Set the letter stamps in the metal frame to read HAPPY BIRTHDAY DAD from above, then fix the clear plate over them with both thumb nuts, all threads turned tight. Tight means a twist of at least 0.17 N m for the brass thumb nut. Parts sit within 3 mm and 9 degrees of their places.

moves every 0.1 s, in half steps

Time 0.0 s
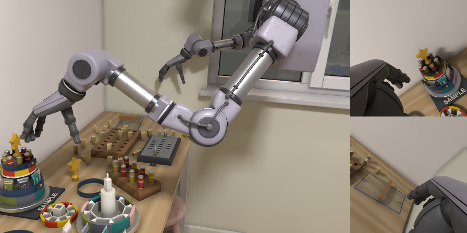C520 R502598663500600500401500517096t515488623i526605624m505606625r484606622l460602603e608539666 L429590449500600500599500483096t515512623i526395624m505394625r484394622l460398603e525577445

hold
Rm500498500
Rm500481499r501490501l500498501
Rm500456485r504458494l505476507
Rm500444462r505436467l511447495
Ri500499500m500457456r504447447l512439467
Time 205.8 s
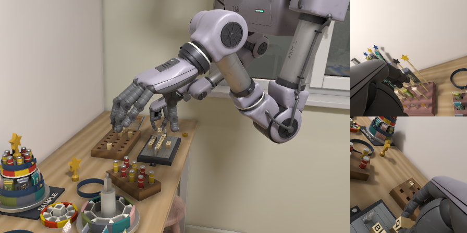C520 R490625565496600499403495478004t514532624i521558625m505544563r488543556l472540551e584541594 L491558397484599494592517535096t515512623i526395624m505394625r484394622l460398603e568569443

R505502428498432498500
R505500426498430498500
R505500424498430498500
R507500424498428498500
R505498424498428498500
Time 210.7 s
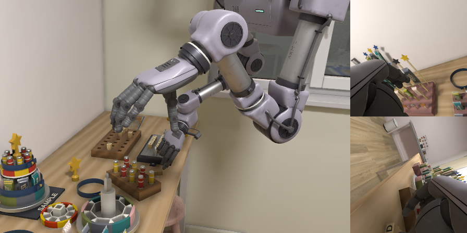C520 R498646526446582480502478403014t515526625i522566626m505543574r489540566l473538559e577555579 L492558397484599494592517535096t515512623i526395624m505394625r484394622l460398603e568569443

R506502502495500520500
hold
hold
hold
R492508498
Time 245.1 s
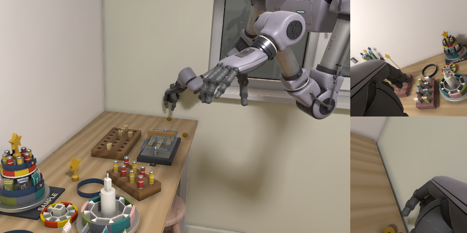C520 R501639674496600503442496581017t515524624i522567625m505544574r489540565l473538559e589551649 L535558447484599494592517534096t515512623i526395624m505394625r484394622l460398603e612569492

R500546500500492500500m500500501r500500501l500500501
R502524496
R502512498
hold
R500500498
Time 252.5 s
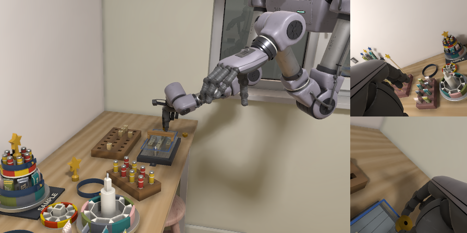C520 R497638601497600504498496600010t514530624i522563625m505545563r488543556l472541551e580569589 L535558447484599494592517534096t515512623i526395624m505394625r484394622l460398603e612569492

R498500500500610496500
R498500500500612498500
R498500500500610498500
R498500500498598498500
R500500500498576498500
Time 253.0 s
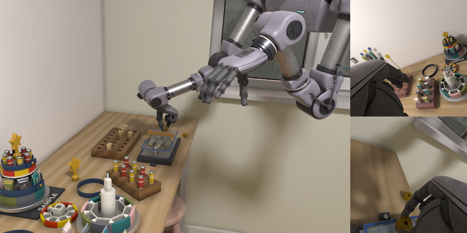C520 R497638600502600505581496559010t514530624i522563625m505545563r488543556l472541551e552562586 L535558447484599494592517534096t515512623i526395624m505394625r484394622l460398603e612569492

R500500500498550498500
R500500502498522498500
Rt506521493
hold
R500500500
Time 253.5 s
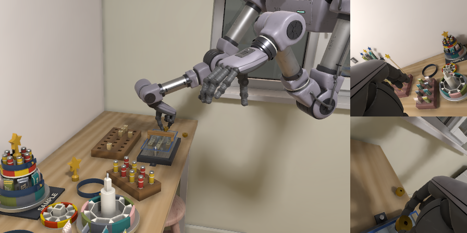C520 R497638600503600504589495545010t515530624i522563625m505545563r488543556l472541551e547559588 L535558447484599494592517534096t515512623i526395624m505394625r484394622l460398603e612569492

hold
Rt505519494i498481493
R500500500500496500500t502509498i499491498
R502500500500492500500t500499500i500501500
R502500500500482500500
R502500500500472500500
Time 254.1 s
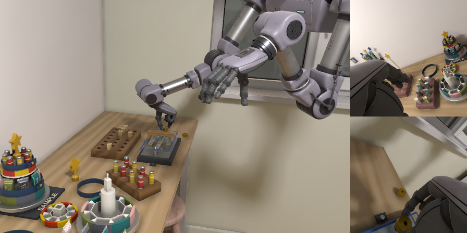C520 R497638600503600504585495552013t515528624i522565626m505545563r488543556l472541551e548560588 L535558447484599494592517534096t515512623i526395624m505394625r484394622l460398603e612569492

R502502500500456500500t500500499i500500499
R502502502500436500500t500499500i500501500
R504500500500416500500t500497500i500503500
R504500502500398502500t500497500i501504500
R504502502500388502500i500502500
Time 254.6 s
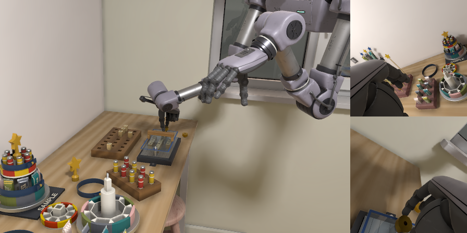C520 R498638601500600504535496593017t515525624i522568625m505545563r488543556l472541551e565567586 L535558447484599494592517534096t515512623i526395624m505394625r484394622l460398603e612569492

R502502504502388502500i500501500m500499504r500498504l500498503
R498500504502388502500m500498507r500497506l501497505
R500500502500386502500m500498508r500497507l501498506
R500500502500388502500m500500506r500499506l500499505
R498498504500390502500m500501504r500500504l500500504
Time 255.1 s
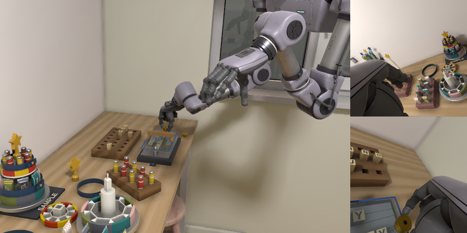C520 R498638601497600503437496577017t515524624i522569625m505543571r489540563l473538557e592570597 L536558447484599494592517534096t515512623i526395624m505394625r484394622l460398603e612569492

R496498502498388502500m500501503
R496498502498386502500r500500501
R498498502498396502500r500500501
R496498502498402502500
R496500500498408500500
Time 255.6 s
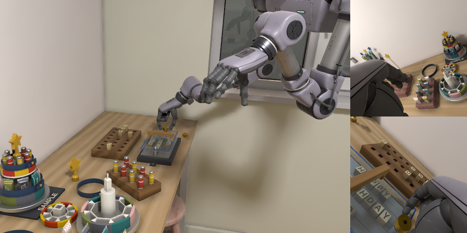C520 R497638602496600499401496489018t515524624i522569625m505544574r489540566l473538559e599566619 L536558447484599494592517534096t515512623i526395624m505394625r484394622l460398603e612569492

R496500500498408500500
R496498498498406498500
R496496498496404498500
R496498498496400498500
R496496498496396498500
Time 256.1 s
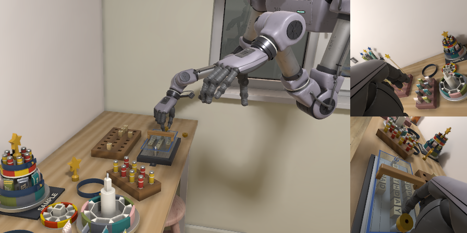C520 R497639602499600497446497416018t515524624i522569625m505544574r489540566l473538559e582559636 L536558447484599494592517534096t515512623i526395624m505394625r484394622l460398603e612569492

R496496496496394498500
R496496496498390498500
R496496496498388498500
R498496494498390498500
R500498494500388498500
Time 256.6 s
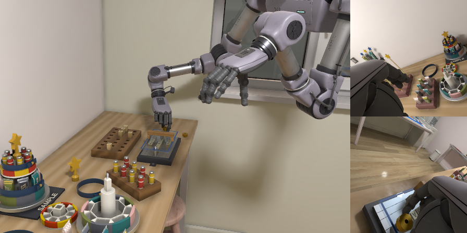C520 R496638601502600496544496410018t515524624i522569625m505544574r489540566l473538559e554559621 L535558447484599494592517534096t515512623i526395624m505394625r484394622l460398603e612569492

R502498496502388496500
R502496496502390496500
R502496496502398498500
R502498496502408498500
R502498498502434498500
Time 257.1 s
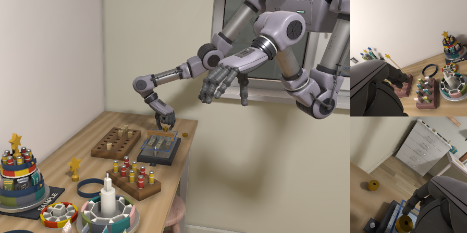C520 R497638600504600500599496486018t515524624i522569625m505544574r489540566l473538559e540556597 L536558447484599494592517534096t515512623i526395624m505394625r484394622l460398603e612569492

R500496498502464498500
R500498500502486498500
R500500498502496500500
hold
hold
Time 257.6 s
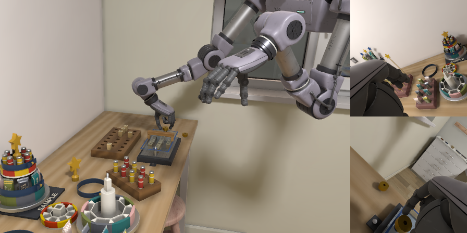C520 R497638600505600502600495503018t515524624i522569625m505544574r489540566l473538559e541556594 L536558447484599494592517534096t515512623i526395624m505394625r484394622l460398603e612569492

hold
R500500502500506500500t500503500i500497500
R500500502500512500500t500504500i499496500
R498500502500522500500i499496500
R498500500500532500500t500503500i499495500
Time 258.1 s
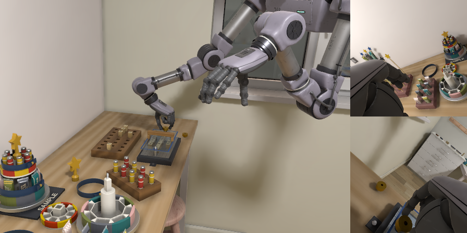C520 R497638600505600501600495493013t515527624i522566626m505544574r489540566l473538559e540556595 L536558447484599494592517534096t515512623i526395624m505394625r484394622l460398603e612569492

R498500500500550500500t500503500i500499500
R498500502500570500500i500501500
R498500504498590500500t501506499i499492498m500500499r500500499
R500500504498604502500t502513496i499483494m500500497r500500497l500500498
R500500504498610502500t503519494i498477491
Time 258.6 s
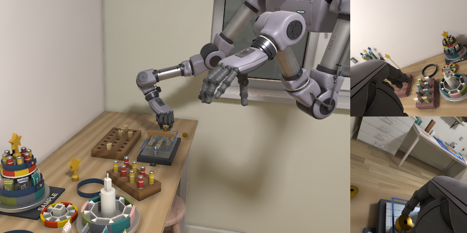C520 R496638600504600499572496430010t514529624i522564626m505544573r489540565l473538559e546558612 L535558447484599494592517534096t515512623i526395624m505394625r484394622l460398603e612569492

R500500504498614500500m500500497r500500497l500500497
R498498504498612500500t503519494i498478492m500500497r500500497
R500498504498612502500t504519494m500500497l500500498
R502500504498612502500i498479492m500500497r500500497l500500498
R502500504500610502500m500500497r500501497l500500498
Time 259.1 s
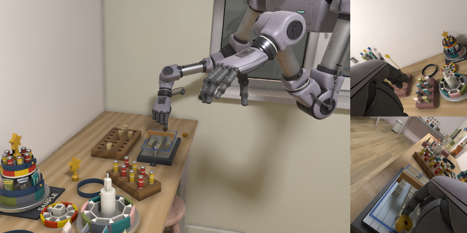C520 R496638601501600496475496403009t513529624i522563626m505544568r489540560l473538555e572559634 L536558447484599494592517534096t515512623i526395624m505394625r484394622l460398603e612569492

R502500504500606502500
R502500502500600504500t505519494m500500497r500501497l500501498
R504500502500598504500
R504500502500590504500
R502498500502590502500m500501498r500501499l500501498
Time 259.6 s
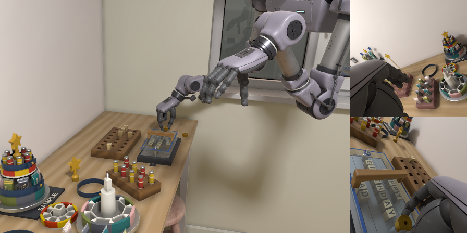C520 R496638602497600496407496463009t514529624i522563626m505544564r488542557l473539553e595563627 L535558447484599494592517534096t515512623i526395624m505394625r484394622l460398603e612569492

R504498500502590502500
R504500500502592502500
R504500500502600500500
R502500498504608500500
R502500498504610500500
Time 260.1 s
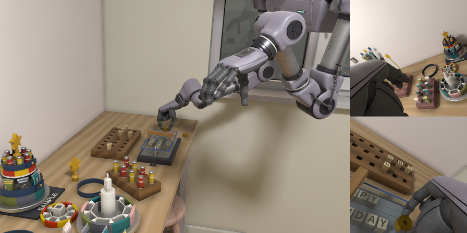C520 R497638602496600500414496550010t514529624i522563626m505545563r488543556l472539551e598569605 L536558447484599494592517534096t515512623i526395624m505394625r484394622l460398603e612569492

R502498498502612500500
R502498498502610500500
R502498498504614498500
R500500498502612498500
R500500498502610498500
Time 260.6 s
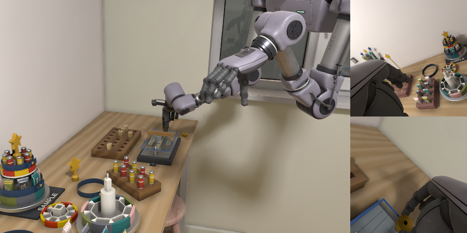C520 R497638601497600503501497600010t513529624i522563625m505545563r488543556l472539551e576569588 L535558447484599494592517534096t515512623i526395624m505394625r484394622l460398603e612569492

R500498498502610498500
R498498498500614496500
R498498498500602496500
R498498498500588496500t506520494l500501500
R500498500500558498500
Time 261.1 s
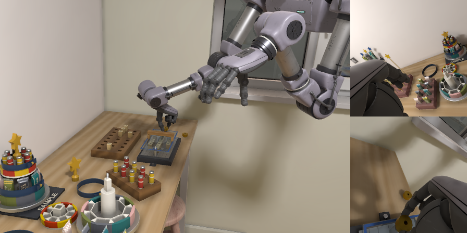C520 R497638600502600504582496557010t513529624i522563625m505545563r488543556l472540551e550561587 L535558447484599494592517534096t515512623i526395624m505394625r484394622l460398603e612569492

R500498500500530498500
R500498500500512498500
hold
R500498500500500500500
hold
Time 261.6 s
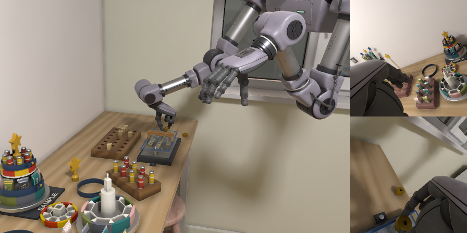C520 R497638600503600503589495545010t515529624i522563625m505545563r488543556l472540551e546559588 L536558447484599494592517534096t515512623i526395624m505394625r484394622l460398603e612569492

Rt504518494i499482493
R500500500500496500500t501507498i499492498
R500500500500490500500t500499500i500501500
R500498500500480500500
R500498500500470500500i500501500
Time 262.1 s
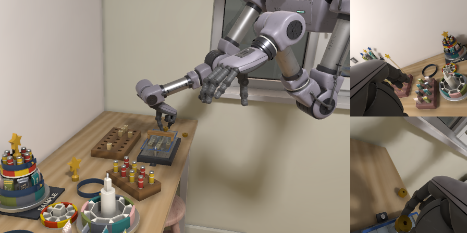C520 R497638600503600504584495554013t515527624i522565626m505545563r488543556l472540551e548560588 L535558447484599494592517534096t515512623i526395624m505394625r484394622l460398603e612569492

R502500502500452500500t500499500
R502502502500434500500t500498500i500502500
R504502500500414500500t500496500i500504500
R502502502500398502500t500496500
R504502502500392502500t500498500m500500502r500499502l500499501
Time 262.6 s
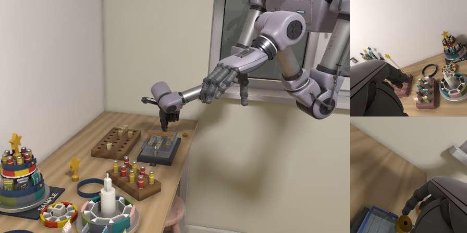C520 R497638601500600504523496597019t515523624i522569626m505545563r488543556l472540551e566567586 L535558447484599494592517534096t515512623i526395624m505394625r484394622l460398603e612569492

R502500504502388502500m500499505r500499505l500499504
R500500504502390502500t500501500m500498507r500499505l501497506
R500500504500388502500m500499508r500499506l501498506
R500500502500388502500m500500506r500499505l500499504
R498500502500390502500r500499504l500500503
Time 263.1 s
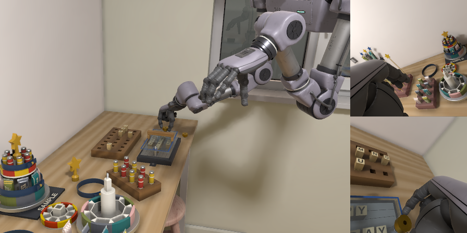C520 R497638601496600503427496568018t515524624i522569626m505543573r489540564l473538558e593570598 L536558447484599494592517534096t515512623i526395624m505394625r484394622l460398603e612569492

R498500502498392502500m500500502
R498498502498392502500r500500501
R498498502498396502500r500500501
R496498502498404500500
R496500502498410500500
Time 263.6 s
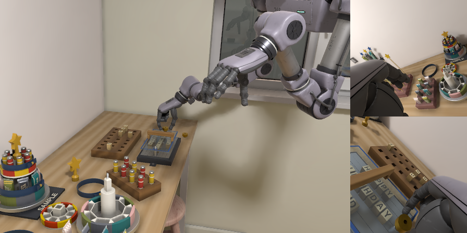C520 R497638602496600499402496481018t515524624i522569626m505543574r489540566l473538559e599566619 L535558447484599494592517534096t515512623i526395624m505394625r484394622l460398603e612569492

R496500500496410500500
R496500498496408498500
R496498498498404498500
R496498496498400498500
R496496498496396498500
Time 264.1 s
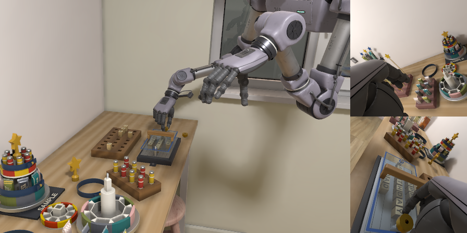C520 R496639601499600497454497411018t515524624i522569626m505543574r489540566l473538560e582559635 L536558447484599494592517534096t515512623i526395624m505394625r484394622l460398603e612569492

R496496496496392498500
R496496496496388498500
R498496496498390498500
R500496496500388498500
R500498496500388496500
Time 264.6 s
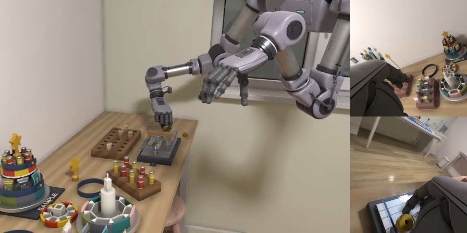C520 R496639601502600497553496415018t515524624i522569626m505543574r489540566l473538560e554559621 L535558447484599494592517534096t515512623i526395624m505394625r484394622l460398603e612569492

R502498496500390496500
R502496494502388498500
R502498496502400498500
R502498496502412496500
R502496498502434498500
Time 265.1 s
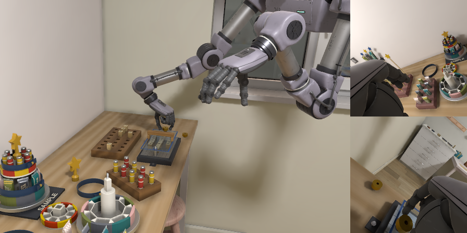C520 R497638600505600500600495492018t515524624i522569626m505543574r489540566l473538560e540556597 L535558447484599494592517534096t515512623i526395624m505394625r484394622l460398603e612569492

R502498498502462498500
R502500500502486498500
R498500498502496500500
R500500500
hold
Ri500498500
